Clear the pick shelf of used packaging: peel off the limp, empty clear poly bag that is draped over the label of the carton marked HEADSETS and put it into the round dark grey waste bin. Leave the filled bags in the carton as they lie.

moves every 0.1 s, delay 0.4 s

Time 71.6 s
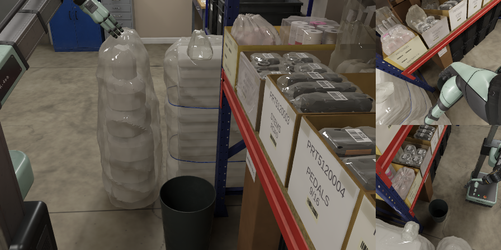C528 R426571598528564572566542438096t515488623i521606624m504606625r487607622e387540555

hold
R508500495499500497500t500501500r500497500
R519500487497499492500t500507502i500496501m500498500r500494500
R533501477494498487500t500501500i500499500r500499500
R543502470491497484500t500502501i500497501m500495500r500498500
R549502466490497482500t500504500i500495500m500495500r500496500
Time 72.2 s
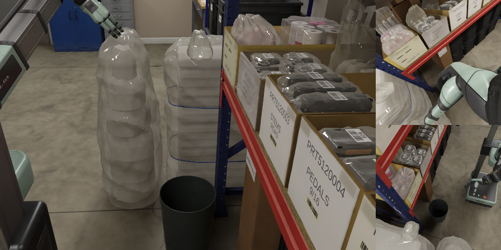C528 R426571598528564572566542438096t515488623i521606624m504606625r487607622e387540555

R551502465489497481500m500495500
R552502464488497481500t500505500i500495500m500495500r500495500
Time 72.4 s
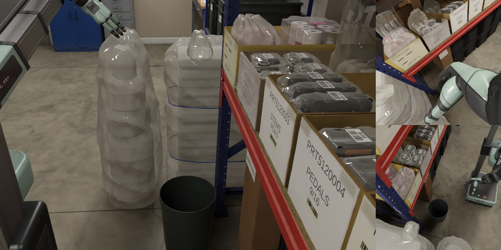C528 R430571595530564571568537437096t515492624i521603625m504605625r488602622e388541554

R552502464487497481500i500499500m500499500r500496500
R552503464486498482500t500510501i500494501m500497500r500495500
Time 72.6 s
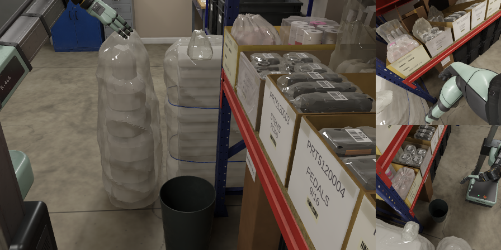C528 R438572590535564568573527437096t515491624i521603625m504602625r488602622e391543551

R552503465485498483500t500502500i500498500m500498500r500499500
R552503466484498484500t500503500i500496500m500495500r500497500
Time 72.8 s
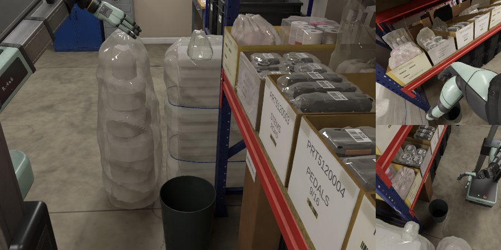C528 R447572584541564565577514437088t515496624i521598625m504599625r488599622e395547546

R552502466484497484500t500502499i500497499m500495500r500495500
R552503466483497485500t500504500i500496500m500495500
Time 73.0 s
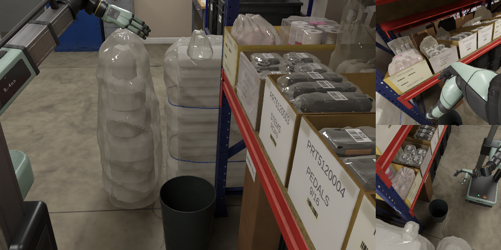C528 R457572577547564561579500438084t515498624i521596625m504598625r488596622e400551541

R552503466483497486500t500504500i500495500m500495500r500495500
R552504466482497487500t500505500i500494500m500495500r500495500
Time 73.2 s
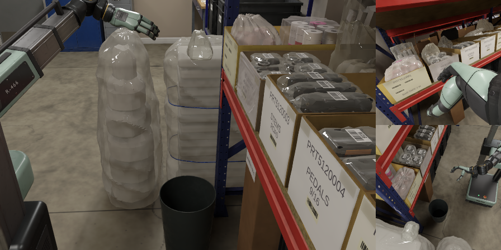C528 R466573571553564555579487440078t515502625i521593626m504596625r488594622e406555537

R552504466481497488500m500495500r500495500
R552504466481497488500t500504500i500495500m500495500r500495500
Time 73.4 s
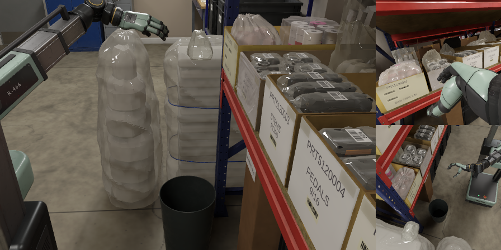C528 R475573565558564550578474444073t515503624i521591625m504592625r488591622e412558533

R552504467480498489500t500504500i500496500m500495500r500496500
R553505468480498490500t500505500i500496500m500495500r500496500
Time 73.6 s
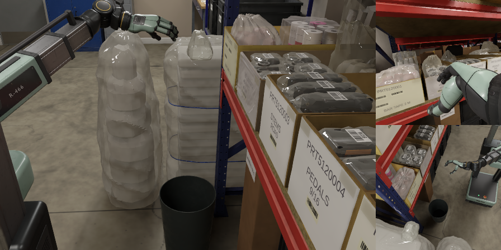C528 R485574559562564545577461448068t515506624i521588625m504589625r488588622e418561528

R553505468479497492500t500503500i500498500m500499500
R554507469479497493500t500511499i500494499m500497499
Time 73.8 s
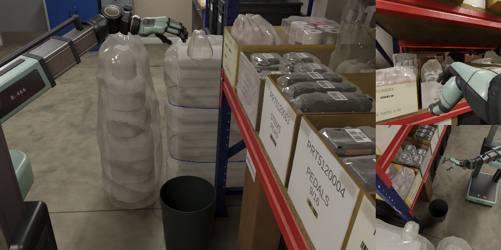C528 R494575553566564539574450455062t515508624i521584625m504586625r488585622e424564524

R554508470479497494500t500501500i500499500m500498500
R554510471479497494500t500503500i500498500
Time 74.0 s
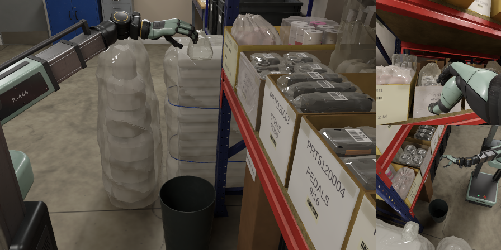C528 R504576547570564532571441463056t515511624i521582625m504583625r488582622e431567520

R553511473479497495500t500496500i500502500
R548510476481498497500i500501500
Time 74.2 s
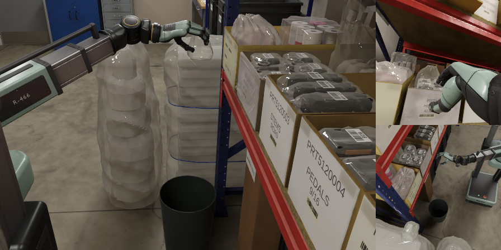C528 R513577541572564525569433472052t515513624i521580625m504582625r488580622e439569516

R540508480484498498500
R527505487489499499500
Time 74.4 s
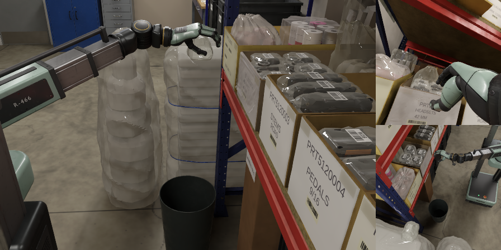C528 R523578535575564518567428482047t515517624i521578625m504580625r488580622e447571512

R513502493
hold
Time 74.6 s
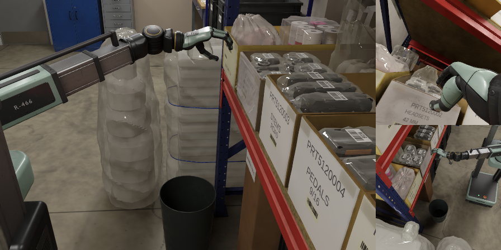C528 R533580530576564512565424493048t515516624i521578625m504580625r488580622e455574508

hold
hold
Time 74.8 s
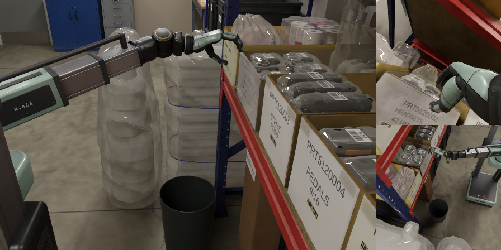C528 R540582527577564506564423501050t515514624i521579625m504580625r488580622e462575506

hold
hold
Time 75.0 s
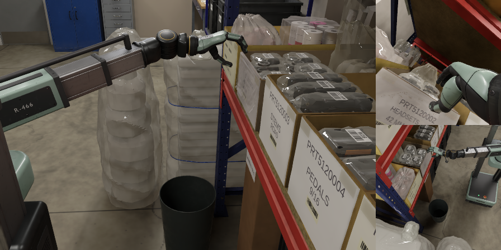C528 R542582526577564505564423504050t515514624i521579625m504580625r488580622e465575504

R499499502
hold
R499498502
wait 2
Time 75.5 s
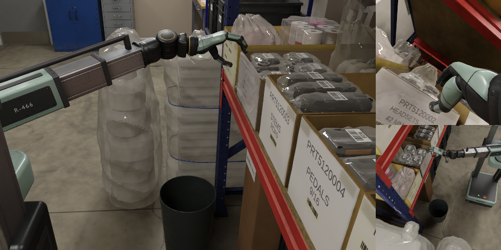C528 R542582525577564505564423504050t515514624i521579625m504580625r488580622e465575504

hold
R506505501
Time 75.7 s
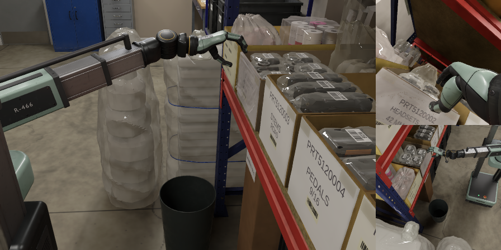C528 R542582526577564505564423504050t515514624i521579625m504580625r488580622e465575504

R513510502
R519515502
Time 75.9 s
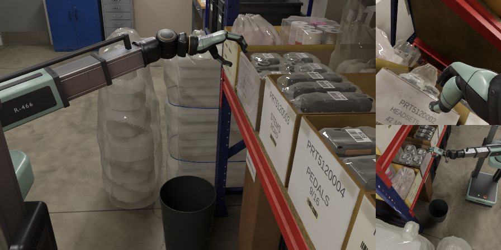C528 R542582526577564505564423504050t515514624i521579625m504580625r488580622e465575505

R521517502
R522518502
R522518503
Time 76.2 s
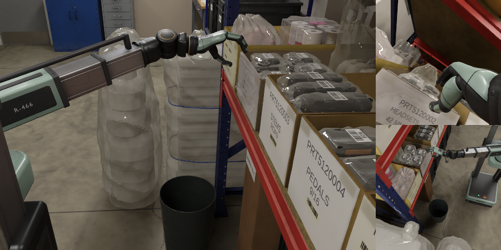C528 R542582526577564505564423503050t515514624i521579625m504580625r488580622e466575505

R520516503
R516513502
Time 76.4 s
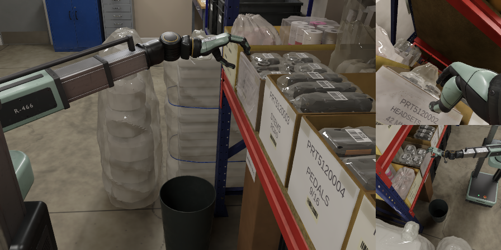C528 R545585526577564505564423504050t515514624i521579625m504580625r488580622e469577505

R510507501
hold
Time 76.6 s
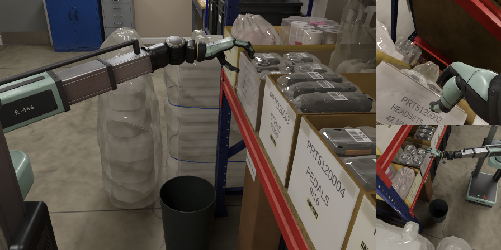C528 R549588526577564505564423503050t515514624i521579625m504580625r488580622e472580506

hold
Rt500502500i500499500m500498500r500498500
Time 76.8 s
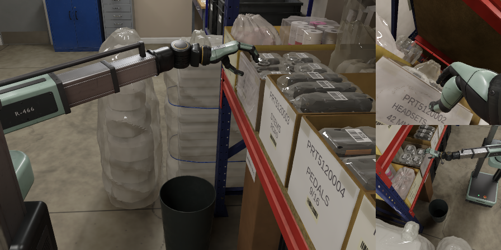C528 R553591527577564505564423503050t515514624i521579625m504580625r488580622e476583506

Rt500505500i500495500m500495500r500495500
Rm500495500r500495500
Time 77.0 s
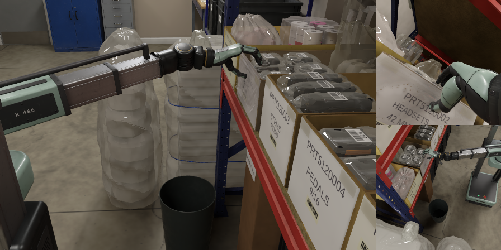C528 R555593527577564505564423504050t515514624i521579625m504580625r488580622e478584507

Rt500504500i500496500m500495500r500495500
Rt500504500i500496500m500495500r500495500
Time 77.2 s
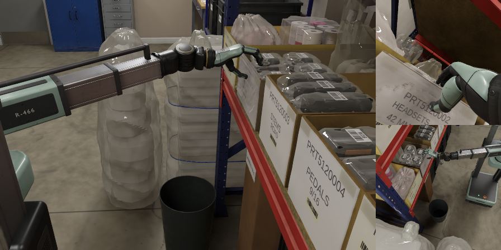C528 R556593527577564505564423504050t515514624i521579625m504579625r488580622e478584507

Ri500496500m500495500r500495500
Rt500503500i500496500m500495500r500495500
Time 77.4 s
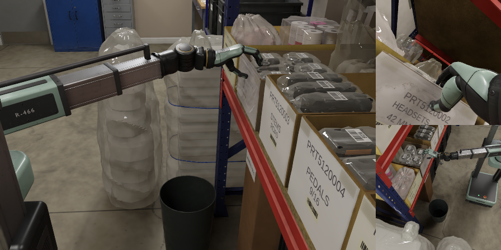C528 R556593527577564505564423504046t515516624i521577625m504577625r488578622e478584507

Rt500503500i500496500m500495500r500495500
Rt500503500i500496500m500495500r500495500
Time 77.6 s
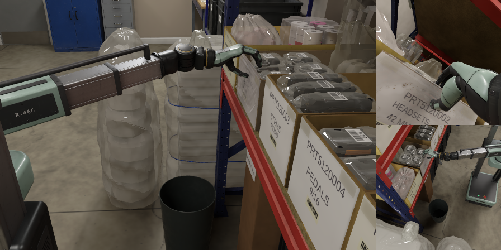C528 R556593527577564505564423504039t515519624i521574625m504573625r488574622e478584507

Rt500504500i500496500m500495500r500495500
Rt500504500i500496500m500495500r500495500
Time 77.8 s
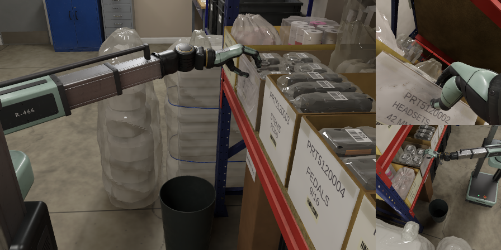C528 R556593527577564505564423504034t515521624i521571625m504570625r488571622e478584507

Rt500504500i500496500m500495500r500495500
Rt500505500i500496500m500495500r500495500
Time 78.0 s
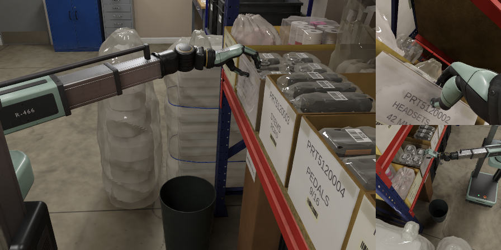C528 R556593527577564505564423504030t515523624i521568625m504567625r488567622e478584507

Rt500506500i500496500m500495500r500495500
Rt500507500i500496500m500495500r500495500
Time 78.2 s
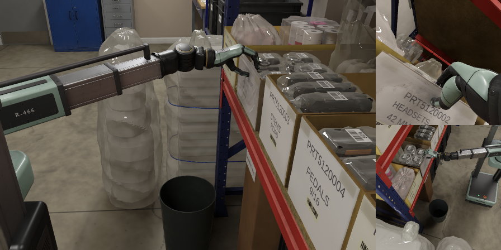C528 R556593527577564505564423504027t515524624i521567625m504564625r488565622e478584507

Rt500503499i500496500m500495500r500494500
Rt500503499i500496500m500495500r500493499
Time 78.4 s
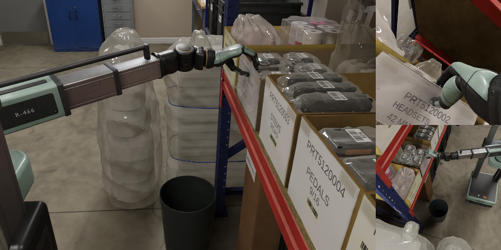C528 R555593527577564505564423504023t515524624i521564625m504561625r488562622e478584507

Ri500495500m500494500r500492499
Ri500495500m500494499r500492499
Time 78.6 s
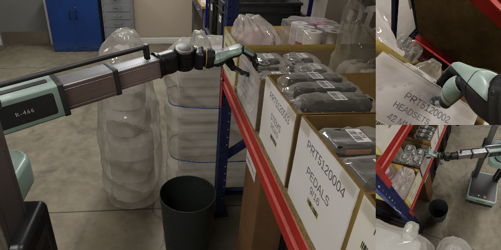C528 R555593527577564505564423504019t515525625i521561625m504557625r488559622e478584507

Ri500494500m500494499r501497498
Ri500493499
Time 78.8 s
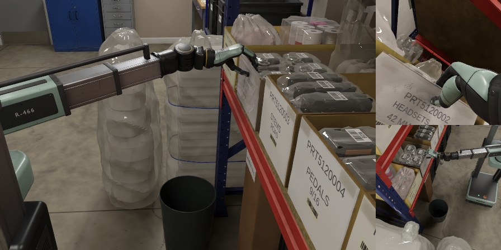C528 R555593527577564505564423504017t515525625i521559625m504554626r487558623e478584507

Rt500508499i500495498m500497498r501495498
R499501500499500499500t500513498i499492497m500496497r500496498
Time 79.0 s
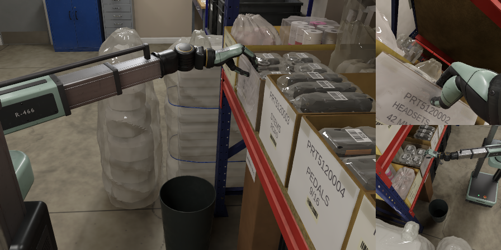C528 R556593527577564505564423504016t515524625i521557626m504552627r487556624e478584507

Rt501517497i499490496m500494497
Rt501518496i499490496r501495498
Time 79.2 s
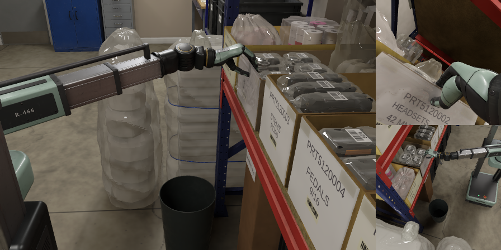C528 R556593527577564505564423504016t515523625i521557627m504551627r487555623e478584506

Rt501517496m501493497r501495498
hold
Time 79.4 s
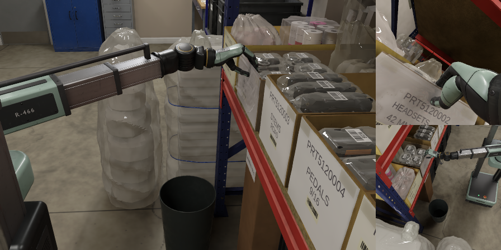C528 R556593527577564505564423504015t515524625i521556627m504551627r487555623e479584506

hold
hold
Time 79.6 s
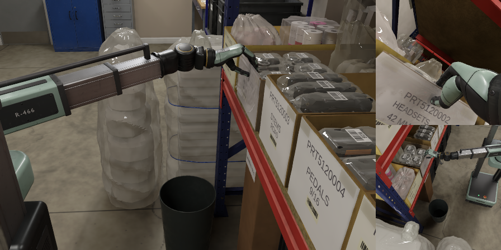C528 R555593527577564505564423504014t515525625i521557626m503551627r487556623e478584506

hold
hold
R498495500
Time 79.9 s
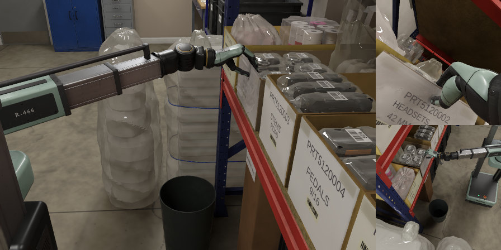C528 R555593527576564505564423505013t515525625i521556626m504551627r487556623e478584506

R497490500
R496485500
R494479500
